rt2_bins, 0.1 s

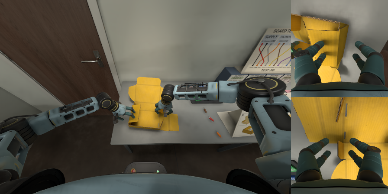R 474 -123 848, 9 -2 -100, 10 99 -1, 48, tips 19 -32 131, 19 32 131, -19 32 131, -19 -32 131. L 436 121 851, 8 -41 -91, 2 91 -41, 73, tips 19 45 131, 19 -44 131, -19 -45 131, -19 44 131. Base. Head 0 52. Camera 129 1 1451, 61 0 -79, 0 -100 0

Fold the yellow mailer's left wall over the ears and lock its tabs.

0 128 128 128 128 128 128 143 128 128 128 128 128 128 128 128 128 128 128 128 128 128 128 128 128 128 92 128 128 128 128 128 128 128 128 128 128 128 128 128 128 128 128 128
